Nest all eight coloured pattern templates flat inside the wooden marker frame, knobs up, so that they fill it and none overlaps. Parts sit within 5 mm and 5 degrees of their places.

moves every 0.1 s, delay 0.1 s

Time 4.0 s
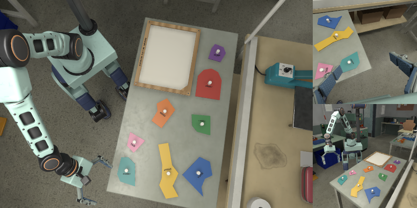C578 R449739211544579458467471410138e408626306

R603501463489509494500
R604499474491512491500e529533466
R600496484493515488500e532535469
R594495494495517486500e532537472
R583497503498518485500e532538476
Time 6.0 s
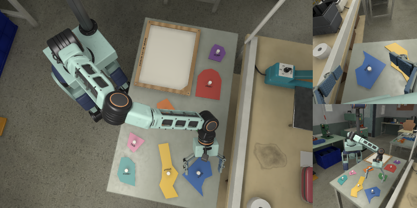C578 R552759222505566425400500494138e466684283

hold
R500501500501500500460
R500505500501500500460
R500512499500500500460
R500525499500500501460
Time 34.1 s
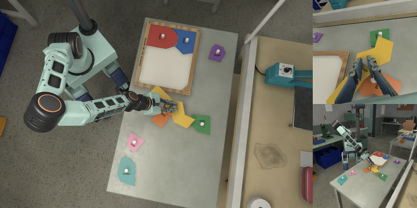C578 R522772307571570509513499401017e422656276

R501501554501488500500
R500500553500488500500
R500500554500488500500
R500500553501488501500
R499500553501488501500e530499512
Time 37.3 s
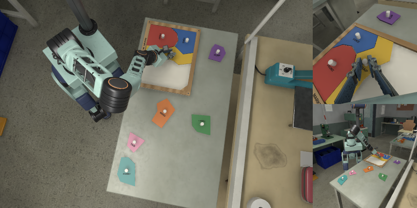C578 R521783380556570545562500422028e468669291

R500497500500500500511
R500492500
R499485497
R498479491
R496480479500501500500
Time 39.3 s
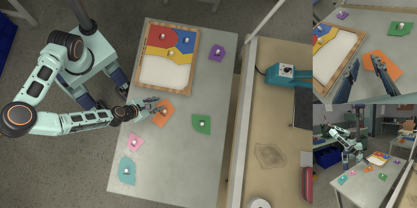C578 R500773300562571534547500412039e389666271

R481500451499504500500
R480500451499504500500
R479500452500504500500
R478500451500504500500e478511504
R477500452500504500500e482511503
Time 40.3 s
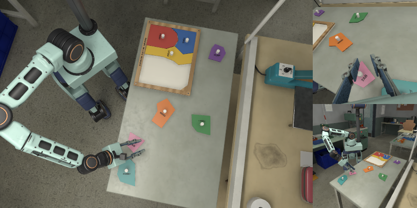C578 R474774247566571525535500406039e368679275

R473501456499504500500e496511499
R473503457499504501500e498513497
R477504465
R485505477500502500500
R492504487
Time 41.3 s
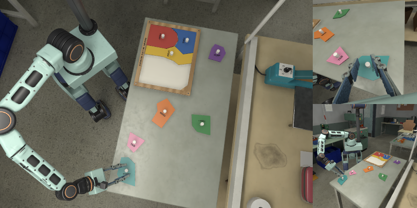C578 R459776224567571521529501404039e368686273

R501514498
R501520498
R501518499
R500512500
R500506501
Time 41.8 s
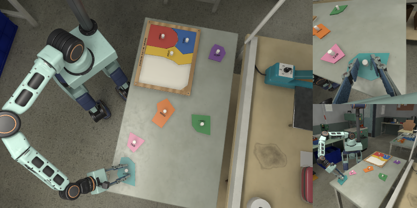C578 R459784223567571521529501404039e369691271

hold
hold
R500499500499501501461
hold
R500500500500500500500
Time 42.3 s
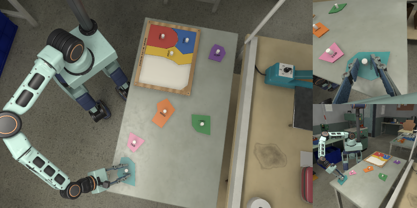C578 R460785223566572520528500404036e369691271

hold
hold
hold
hold
hold
R500494500
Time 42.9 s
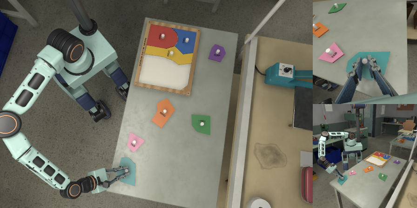C578 R459785223567572520528500404017e369691271

R502487502500501500500e496494503
R510479508500505500500
R518476516500509500500
R527477524500513500500
R533484530500516499500
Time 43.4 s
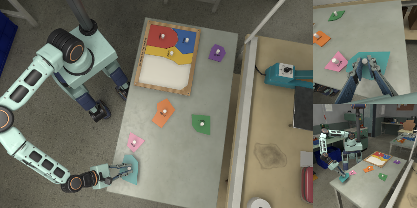C578 R465776228568572513519500402017e367683274

R535492534501518499500
R534498536501519500500
R533500536500518500500
R532500537500518500500
R531500538500518500500
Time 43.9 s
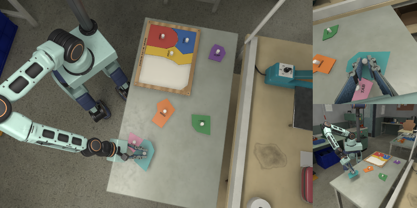C578 R486773249568572486480500402017e380660278

R529501538500518500500e555474499
R528500539500519500500e562479500
R528499540500519500500e564486500
R526500540500519500500e566494501
R525500541500518500500e567501503
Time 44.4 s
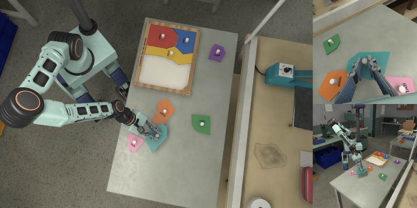C578 R502773271559572463447500415017e413651278

R524500543500518500500e569507506
R522500544500518501500e569512510
R521500546500519501500
R521499546500519500500
R519499547500518500500
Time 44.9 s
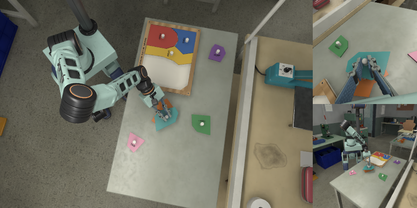C578 R513773293544572447423500436017e443656282

R518500548500518500500
R517500551500519500500e557526534
R516500551500518500500e551528538
R515501551500518500500
R513504551500518500500
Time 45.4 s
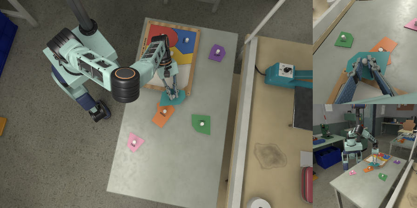C578 R523773320523572434406499467017e475668300

R511510549500516500500
R509516541500513500500
R505516527501509499500
R503512514501504499500
R501505505e503502507
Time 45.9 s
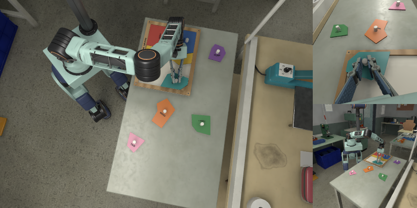C578 R528779341505571430400499492017e492682321

R501501501e500497503
hold
hold
hold
hold
R500502500500501500500
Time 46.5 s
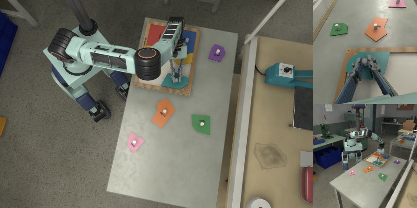C578 R528780341505572431400500492017e493682323

R501504499
R501505499
R500505500
R500505500
R500504500
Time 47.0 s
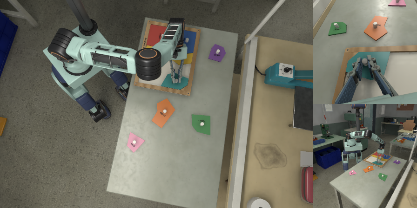C578 R528782341505572431400499493017e493684323

R501504499
R501503499
R500502499
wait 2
R500501499500500500511
hold
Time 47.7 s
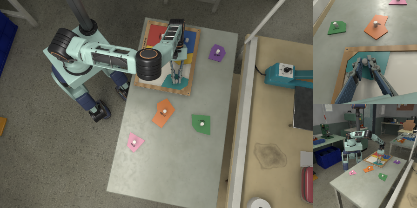C578 R528783341505572430400499493017e493685324

hold
hold
R500497500500500500511
R500492500
R500485499500499500500
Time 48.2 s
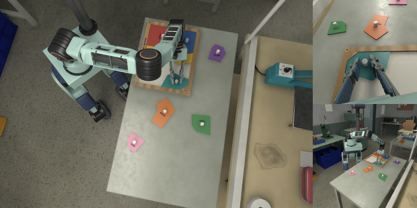C578 R528783340505572430400499493034e493684323

R500478496500497500500
R501478491500492500500
R502485485500487500500
R502492481500484500500e485485477
R502497480500483500500
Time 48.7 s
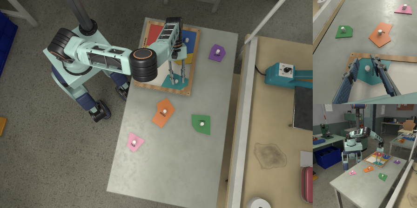C578 R529773335515572432403499478039e487673315

R501500479501482500500
R499501479501481501500
R498500480500481501500
R497500480500482500500
R495500480501482500500
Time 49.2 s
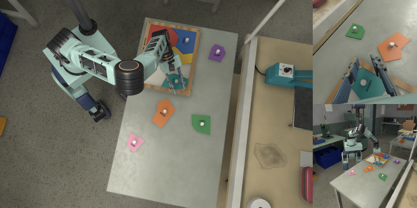C578 R529773325535573441415499448039e477666304

R494500481501481500500
R493501482500481500500
R492501482500481501500e463488476
R491500482500481501500
R489500482501482501500
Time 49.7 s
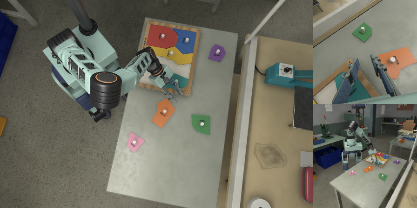C578 R525773314555574460442499419039e455657289

R488500483501482501500
R487501483500481500500
R486501483500481500500
R484500484501481501500
R483500485501481501500
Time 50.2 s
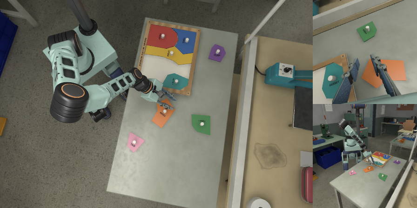C578 R517773305564574482474499403039e430651280

R483503486500482500500
R485505488500485500500
R490505492500490500500
R495504496500495500500
R498502498500498500500
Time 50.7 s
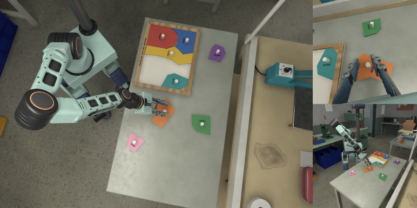C578 R509775299566575500501499400039e414654276

hold
hold
hold
R501503500
R501507499
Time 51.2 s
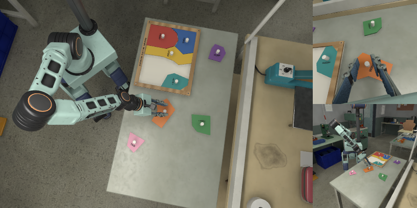C578 R509775299567575501502499400039e413654276

R501514499
R501519499
R501517499
R500512499
R500506499
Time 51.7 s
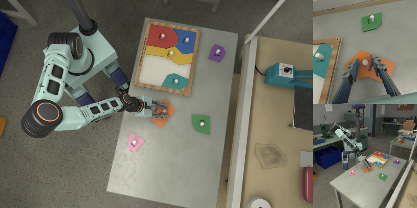C578 R510783298567575501502500400039e415662271

hold
hold
R500500500500500500461
hold
hold
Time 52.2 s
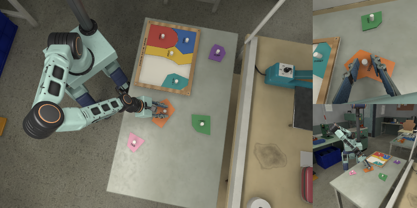C578 R510784298567575501502499400030e416663270

hold
hold
hold
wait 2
R500494501
R501487502500501500500
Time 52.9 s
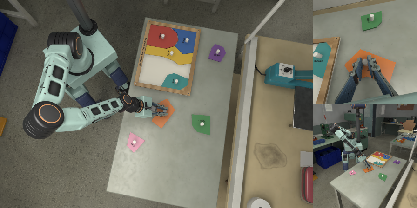C578 R510784298567575501502499400017e416663270

R506479504500505500500
R513475508500508500500
R517478514500512500500e533473523
R519484517500516500500e542480523
R517492520500517500500
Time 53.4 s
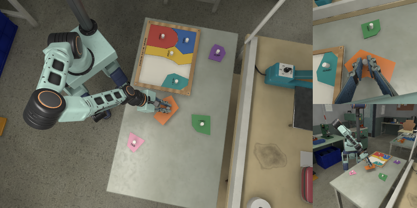C578 R516773303566575491487500401017e428650281

R513498521500517500500
R509500523500517500500
R504500524500517500500
R499500525500517500500
R496500526500517500500
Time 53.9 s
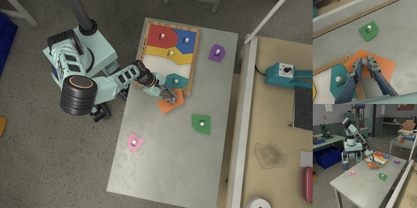C578 R521772315559575470455500411017e451652290

R492500527500517500500
R487500528500517501500
R483500529500517501500
R479501531500517500500
R474502532500517500500
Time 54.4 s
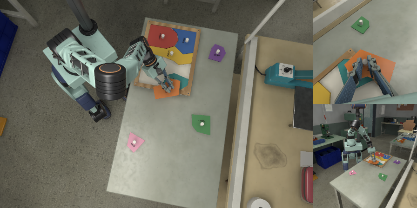C578 R514772330546575453429499430017e472659304

R471504533500517500500e534521532
R471510531500515500500e533526532
R474516526500513500500e529527530
R482516517500509501500e520523521
R490512509500504501500
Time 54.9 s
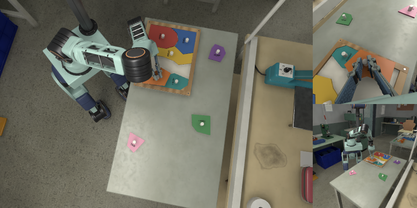C578 R500777346531575441412499453017e488671320

R496506503
hold
hold
hold
R500501499
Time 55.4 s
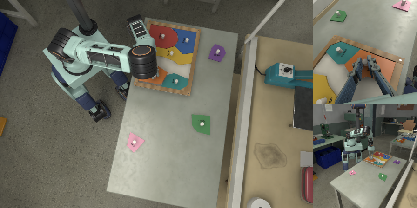C578 R498779348529575441411499454017e489673321

R499501498500501500500
R499502498
hold
R500503500
R500505500
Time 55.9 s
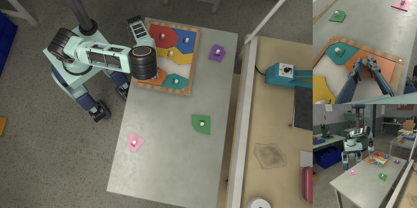C578 R498780347529575441411499455017e489673320

R500506500
R500505500
R500503499
R499502499
R499501498
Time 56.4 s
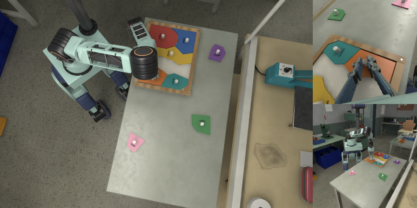C578 R498783347529575440411499455017e490675321

R500501498
hold
hold
R499500500
hold
hold
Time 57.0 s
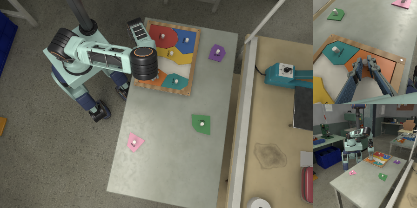C578 R497783346529575440411499455017e490675321

hold
R500500500500500500511
hold
hold
hold
R500497500500500500511
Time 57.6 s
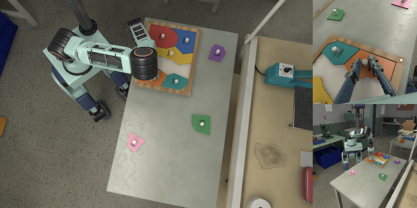C578 R497783346529575440411499455028e490675321

R500492500
R502485497500499500500
R506479493500497500500
R514480484500494500500e480477479
R525486474500491500500e475480471
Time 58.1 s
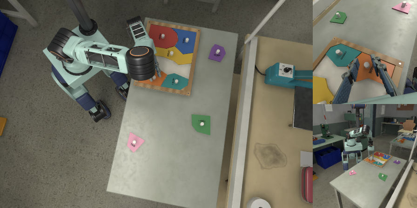C578 R499776344531575442412499452039e484667315

R532493466499488500500e472482467
R536498463499486499500
R537500461499486499500
R537500460500486499500
R537501461500485499500
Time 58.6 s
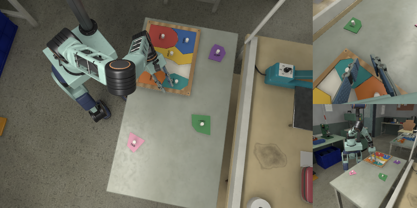C578 R516773327543574448424498435039e471660302

R538501461500485499500
R538500461500485499500e472498477
R538500461500485499500
R538501460500485499500
R538501460500485498500
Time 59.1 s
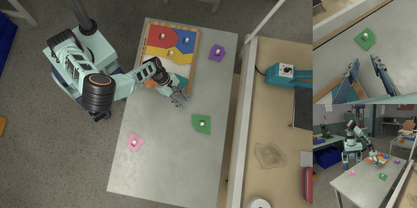C578 R538773303557574463447499415039e454657288

R537501461500486498500
R536503464500486499500
R531504470500488499500
R521505479500492499500
R511504488500496499500
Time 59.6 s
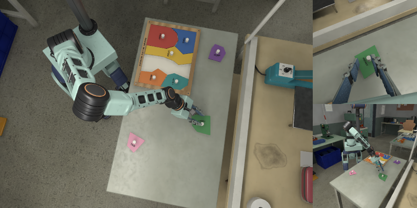C578 R556775284565573478469499405039e451661283

R505502496500498499500
hold
R500501501
hold
hold
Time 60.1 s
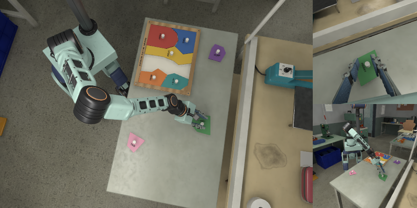C578 R558776282566572480472499404039e451663282

R501503499
R501507498
R501514498
R501519498
R501518498
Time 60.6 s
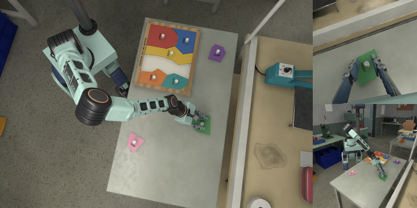C578 R558779281566572480472499404039e452666281

R500512500
R500506501
hold
hold
R500499500500501500461
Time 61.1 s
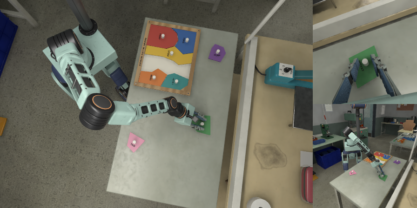C578 R559785281566572480472499404039e453671279

hold
R500500500500500500500
hold
hold
hold
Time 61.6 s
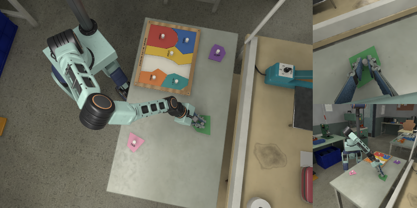C578 R558785281566572480471499404017e453671279

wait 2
R499494500
R498487502500499500500
R493479509500495500500
R487476518500491500500
R480478527500487500500
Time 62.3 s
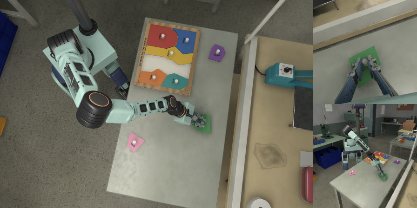C578 R556778284567572483476499403017e448663280

R475484533500484500500
R473492536500482500500
R473498536500481500500
R473500536501481500500
R472501537501481500500
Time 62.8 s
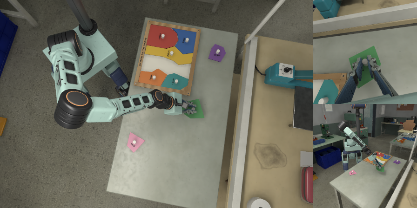C578 R542772302569572504507499400017e435659277

R473501537500482500500
R473501537500482501500
R473500536501482501500
R472500536501481500500
R471500537500481500500
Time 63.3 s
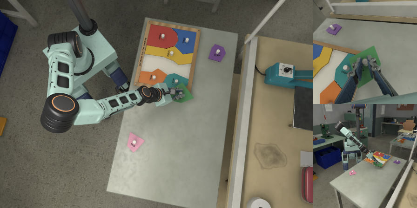C578 R527772323564572528541499409017e427659274

R471500537500482500500
R472500536500482500500
R472500537500481500500
R472500537500481501500
R472500537501482501500
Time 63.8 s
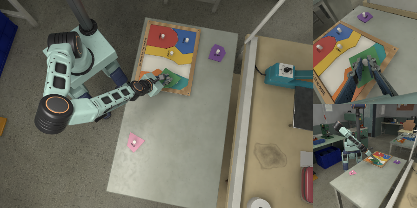C578 R512772341552572546567499426017e425658274

R473502536501482501500
R472504535500482500500
R474510533500483500500
R477516528500486500500
R485515519500491501500
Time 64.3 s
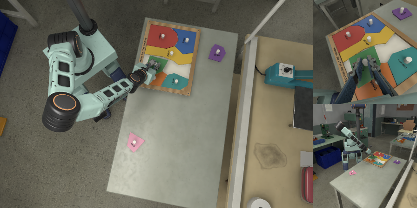C578 R497774361534572561588499453017e432659276

R493511509500495501500
R498506503
hold
hold
R500501500
